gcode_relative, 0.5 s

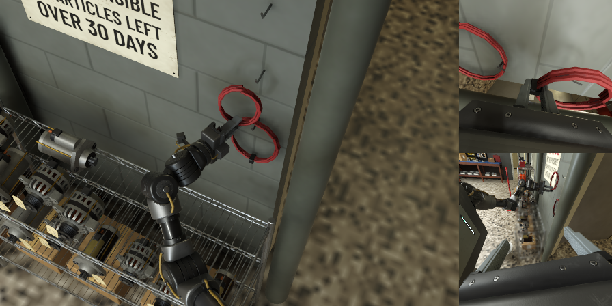R 367 -93 568, 16 91 -38, 96 -5 28, 110. L 637 594 434, 96 -27 -5, 4 -5 100, 20. Camera -183 253 1620, 51 22 -83, 43 -90 3

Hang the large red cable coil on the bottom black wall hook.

T1 G91 G1 X0.0 Y0.1 Z0.0
T2 G91 G1 X16.7 Y-4.5 Z7.8 A9.0 B0.3 C-8.3 S0.0
